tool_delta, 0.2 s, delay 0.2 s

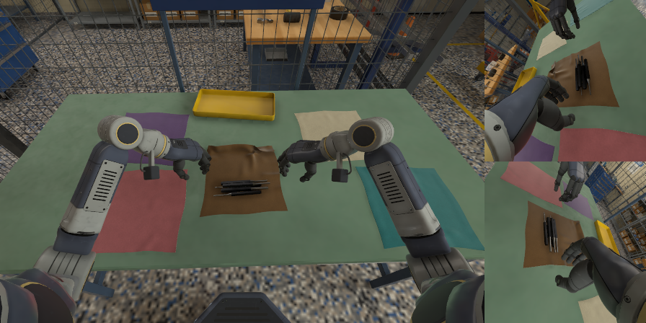R 150 518 351, -2 100 0, -89 -2 45, 36, tips 15 21 124, 21 72 125, 4 72 125, -13 73 122, -28 75 109. L -138 517 358, 2 100 1, -89 2 -45, 36, tips 15 -21 124, 21 -73 125, 4 -72 125, -12 -73 122, -27 -75 109. Base. Head 0 52. Camera 1453, 0 79 61, 100 0 0

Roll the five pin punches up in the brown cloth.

R533504515500501475484t501515498i500492499m500495499r500497500l500497500 L540501515500501520487t501494499i500505500m500503499r500503500l500503500 B500500500
